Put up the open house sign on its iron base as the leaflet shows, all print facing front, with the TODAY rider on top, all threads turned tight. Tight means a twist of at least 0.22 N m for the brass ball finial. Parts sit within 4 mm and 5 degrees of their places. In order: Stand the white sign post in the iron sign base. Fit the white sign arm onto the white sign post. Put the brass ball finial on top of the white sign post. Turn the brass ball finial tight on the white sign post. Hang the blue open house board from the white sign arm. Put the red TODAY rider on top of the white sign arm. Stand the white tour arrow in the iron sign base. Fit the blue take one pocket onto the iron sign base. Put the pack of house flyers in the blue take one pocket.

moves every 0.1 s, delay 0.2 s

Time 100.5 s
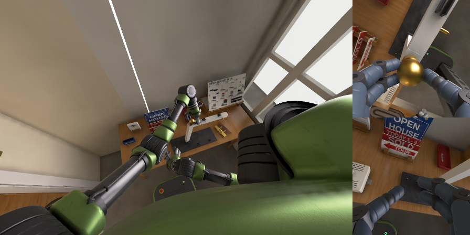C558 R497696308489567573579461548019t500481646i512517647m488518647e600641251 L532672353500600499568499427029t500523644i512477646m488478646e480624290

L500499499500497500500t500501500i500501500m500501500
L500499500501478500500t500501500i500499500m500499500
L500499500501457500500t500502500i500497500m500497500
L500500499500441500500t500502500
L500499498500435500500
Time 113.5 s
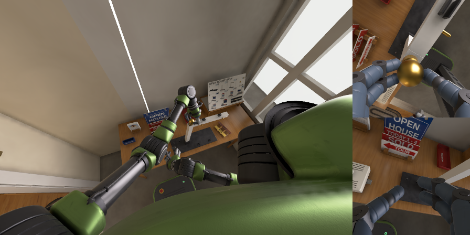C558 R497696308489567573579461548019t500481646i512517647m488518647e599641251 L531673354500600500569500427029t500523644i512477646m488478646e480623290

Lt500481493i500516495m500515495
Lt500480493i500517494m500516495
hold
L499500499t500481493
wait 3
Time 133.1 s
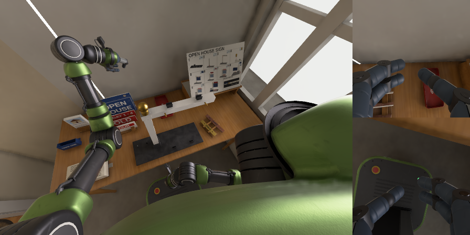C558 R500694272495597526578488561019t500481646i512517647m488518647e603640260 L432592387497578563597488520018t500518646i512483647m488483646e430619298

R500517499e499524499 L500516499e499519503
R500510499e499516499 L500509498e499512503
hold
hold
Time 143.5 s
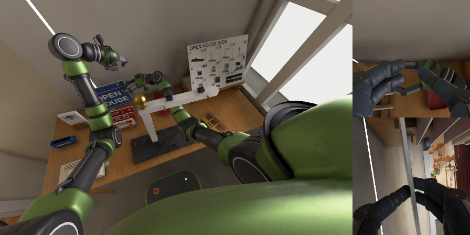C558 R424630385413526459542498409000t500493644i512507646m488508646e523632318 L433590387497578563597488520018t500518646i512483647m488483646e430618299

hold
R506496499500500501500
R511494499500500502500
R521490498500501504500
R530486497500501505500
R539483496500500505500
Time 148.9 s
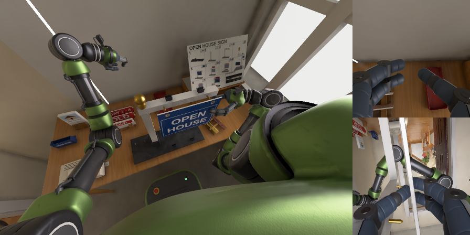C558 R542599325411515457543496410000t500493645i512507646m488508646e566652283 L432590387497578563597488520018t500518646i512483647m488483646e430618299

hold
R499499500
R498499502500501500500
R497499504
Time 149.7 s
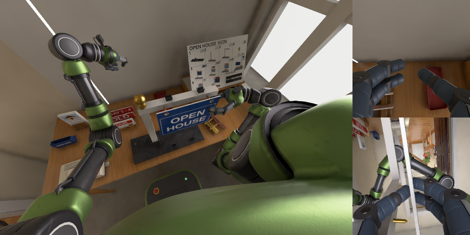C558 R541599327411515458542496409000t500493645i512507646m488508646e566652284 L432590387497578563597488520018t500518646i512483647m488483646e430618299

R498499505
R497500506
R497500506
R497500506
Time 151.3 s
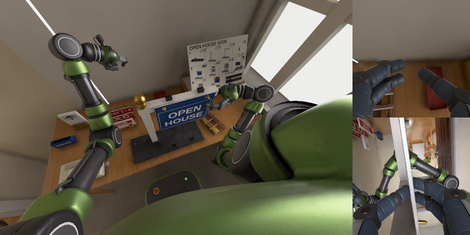C558 R539601334411515458542496409000t500492645i512507646m488508646e566651287 L432590387497578563597488520018t500518646i512483647m488483646e430618299

Rt500506497i500495498m500494497
Rt500499500i500501500m500501500
Rt500498500i500502500m500502500
Rt500497500i500503500m500503500
Rt500497500i500504500m500504500
Rt500493500i500506500m500506500
hold
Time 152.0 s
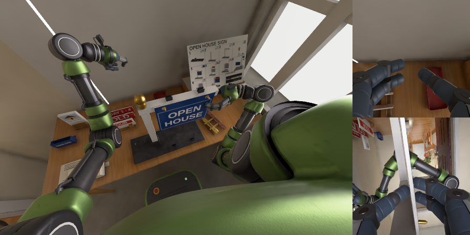C558 R539601334411515458542496409004t500489645i512510646m488511646e566651287 L432590387497578563597488520018t500518646i512483647m488483646e430618299

Ri500504500
hold
hold
R501499499
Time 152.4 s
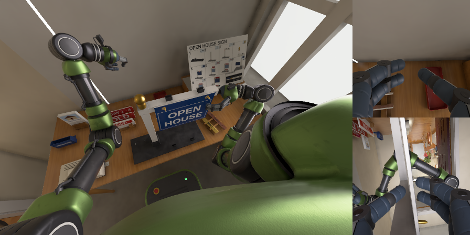C558 R539601334410515458542496409016t500483645i512516646m488516646e566651287 L432590387497578563597488520018t500518646i512483647m488483646e430618299

R504498500
R511497502
R518496504
R525494503500502500500
R531491499500503500500
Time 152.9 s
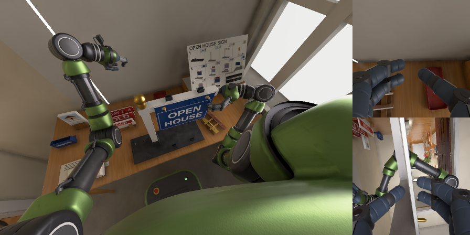C558 R541601335410515458542496409016t500483645i512516646m488516646e567651289 L432590387497578563597488520018t500518646i512483647m488483646e430618299

R534487488500506500500
R534482477501508500500
R531476464502511500500
R526472455502513500500
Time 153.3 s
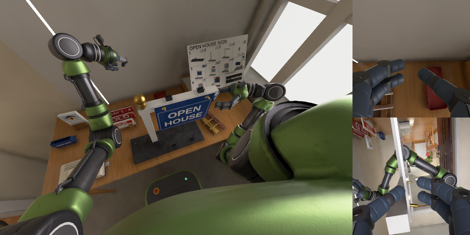C558 R552598334409515462538496407016t500483645i512516646m488516646e573649289 L432590387497578563597488520018t500518646i512483647m488483646e430618299

R520472453502513500500
R515474456502512500500
R510480465501509500500
R507485475501506500500
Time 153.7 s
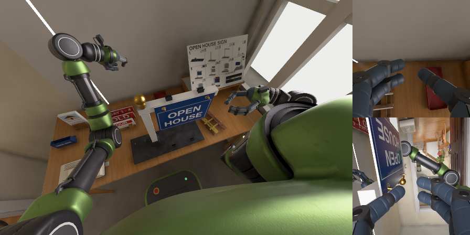C558 R561589321404516477523498403016t500483645i512516646m488516646e579649284 L432590387497578563597488520018t500518646i512483647m488483646e430618299

R503491485
hold
hold
hold
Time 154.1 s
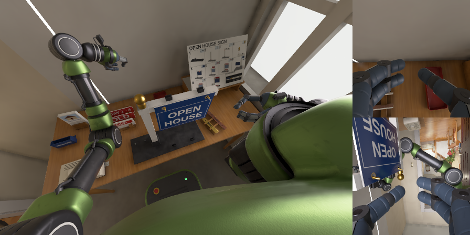C558 R563585313403516485515499401016t500483645i512516646m488516646e582649281 L432590387497578563597488520018t500518646i512483647m488483646e430618299

hold
B498502498
B493508492
B486517484
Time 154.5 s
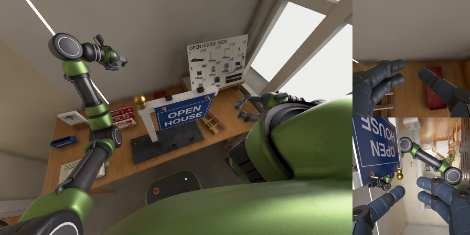C558 R563584313403516484516499401016t500483645i512516646m488516646e582649281 L432590387497578562597488520018t500518646i512483647m488483646e430618299

B478526476
B471534469
B466541463
B463545458
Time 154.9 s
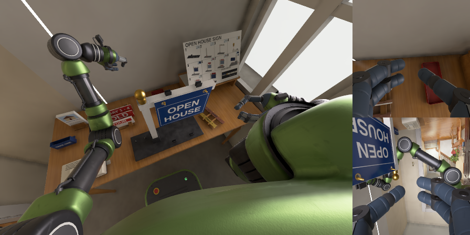C558 R563584312403516484516499401016t500483645i512516646m488516646e581649280 L432590386497578562597488520018t500518646i512483647m488483646e429618298

B461548455
B460550454
B461549455
B463547457
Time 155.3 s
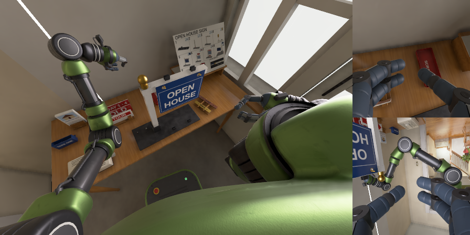C558 R563584313403516484516499401016t500483645i512516646m488516646e581649281 L432590387497578563597488520018t500518646i512483647m488483646e429618299

B465543460
B469537465
B475530471
B482522479
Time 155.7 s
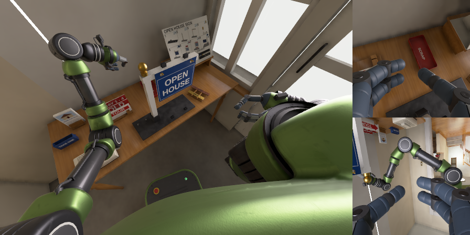C558 R563584313403516484516500401016t500483645i512516646m488516646e582649282 L432590388497578563597488520018t500518646i512483647m488483646e430618300

B489513487
B495505495
hold
hold
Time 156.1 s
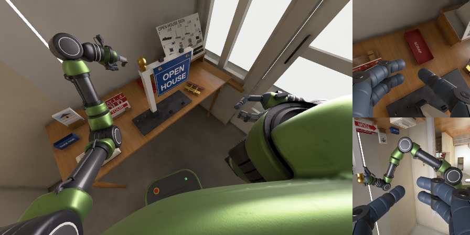C558 R563584313403516484516500401016t500483645i512516646m488516646e582649282 L432590388497578563597488520018t500518646i512483647m488483646e430618300

hold
hold
hold
hold
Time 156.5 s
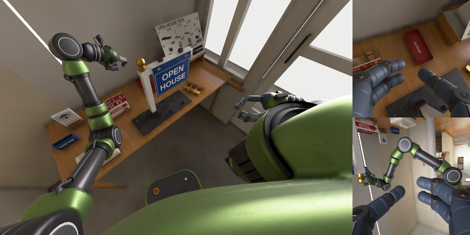C558 R563584313403516484516499401016t500483645i512516646m488516646e582649281 L432590387497578563597488520018t500518646i512483647m488483646e430618299

hold
hold
L498502499501502502500
L496505500503505505500
L493510502506510510500
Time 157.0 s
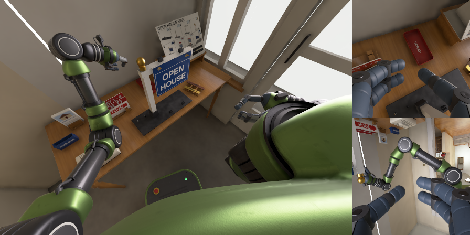C558 R563584313403516484516499401016t500483645i512516646m488516646e582649281 L432591387497578563597488519018t500518646i512483647m488483646e430618299

L490515504509515515500
L487520506512519519500
L485524507514522522500
L484526507515524523500
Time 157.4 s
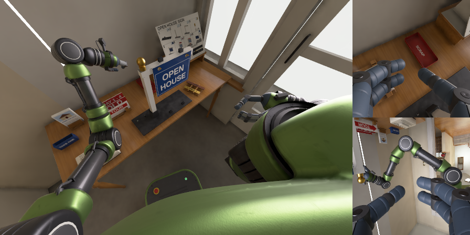C558 R563584313403516484516499401016t500483645i512516646m488516646e582649281 L429595389496571570600502504018t500518646i512483647m488483646e429621296

L484527507515524523500
L484526507515524523500
L484526507515524523500
L484525506515524522500
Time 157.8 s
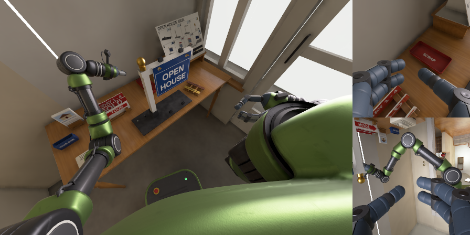C558 R563584313403516484516499401016t500483645i512516646m488516646e582649281 L424604392499557582593530480018t500518646i512483647m488483646e427627291

L484525505515525522500
L484523504515525522500
L485523504514525523500
L485521504513525523500
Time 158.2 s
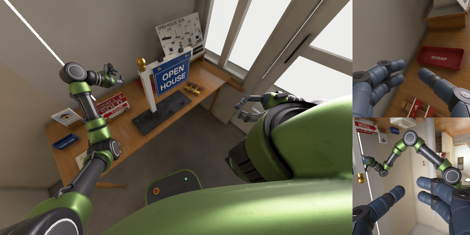C558 R563584313403516484516499401016t500483645i512516646m488516646e582649281 L419612395511543589573557463018t500518646i512483647m488483646e425630287

L485521503512525524500
L484519502511526524500
L484519501510527524500
L484517500508527524500
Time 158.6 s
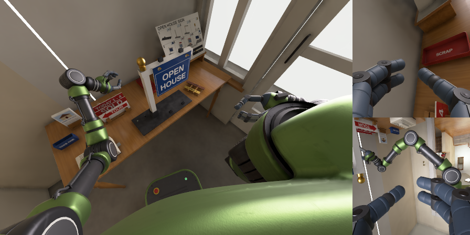C558 R563584313403516484516499401016t500483645i512516646m488516646e582649281 L414620396527535589542579456018t500518646i512483647m488483646e422629286

L484517499507528524500
L484515498506529525500
L484515497505529525500
L484514496504530525500
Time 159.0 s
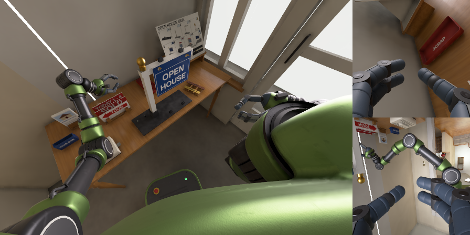C558 R563584313403516484516499401016t500483645i512516646m488516646e582649281 L409626397545538581503590456018t500518646i512483647m488483646e418625289

L484514494503530524500
L484512493503531524500
L484511493502531524500
L485511492501531524500
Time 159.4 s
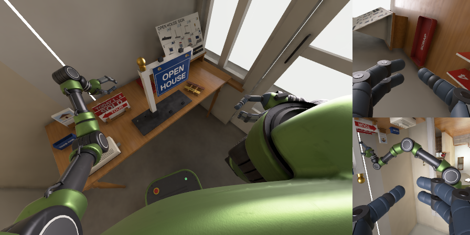C558 R563584313403516484516499401016t500483645i512516646m488516646e582649281 L404631395559549564464587466018t500518646i512483647m488483646e415618293

L485511492501531524500
L486510492500531523500
L486510493500531523500
L486510493500531523500
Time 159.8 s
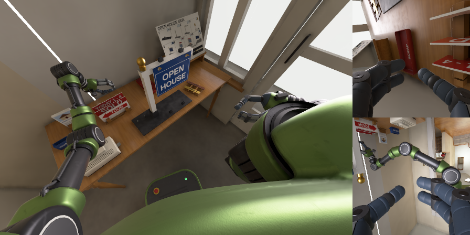C558 R563584313403516484516499401016t500483645i512516646m488516646e582649281 L399635392563566542432573487018t500518646i512483647m488483646e413612297

L485510494500531524500
L485510494500531524500
L485509495500531523500
L486509496499531523500
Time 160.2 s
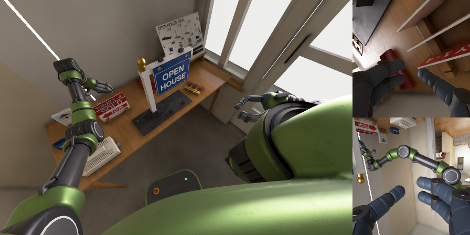C558 R563584313403516484516499401016t500483645i512516646m488516646e582649281 L394639390554582520416552515018t500518646i512483647m488483646e414608301

L485509496499531523500
L486510496499531523500
L486510496498531522500
L487509496498529520500
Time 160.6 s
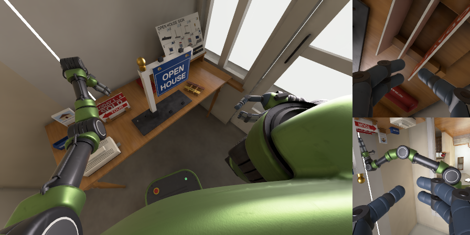C558 R563584313403516484516499401016t500483645i512516646m488516646e582649281 L389643388534594502416529546018t500518646i512483647m488483646e417608302

L488507497498525518500
L491506497499519514500
L494504498499514510500
L496502498
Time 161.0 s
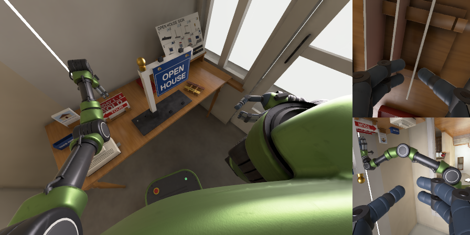C558 R563584313403516484516499401016t500483645i512516646m488516646e582649281 L384646387512599493430514570018t500518646i512483647m488483646e420611301

hold
hold
hold
L500502499
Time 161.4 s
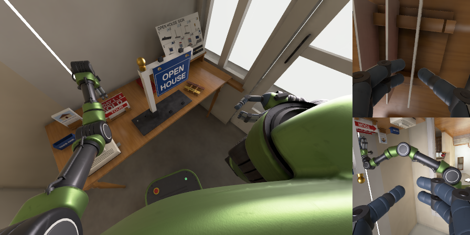C558 R563584313403516484516499401016t500483645i512516646m488516646e582649281 L383647387507599492434511574018t500518646i512483647m488483646e421612301

L501506499501500500500
L501511499
L502516499
L501520499
L501521499
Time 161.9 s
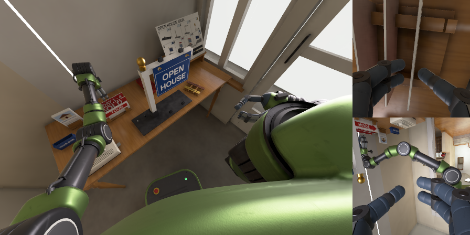C558 R563584313403516484516499401016t500483645i512516646m488516646e582649281 L383650387507599492434510574018t500518646i512483647m488483646e421614300

L500519499
L500517499
L500513499
L500509499
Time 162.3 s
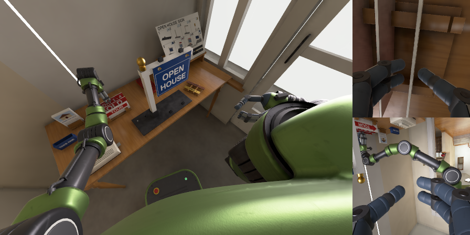C558 R563584313403516484516499401016t500483645i512516646m488516646e582649281 L384657387507599492434511574018t500518646i512483647m488483646e421615299

hold
hold
hold
Lt500496500i500504500m500504500
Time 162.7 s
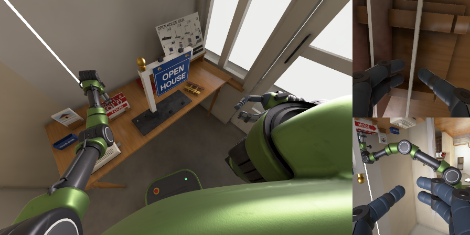C558 R563584313403516484516499401016t500483645i512516646m488516646e582649281 L384660387507599492434510574018t500518646i512483647m488483646e422616299

Lt500495500i500505500
Lt500495500i500505500m500505500
Lt500495500i500505500m500505500
Lt500495500i500505500m500505500
Lt500495500i500505500m500505500
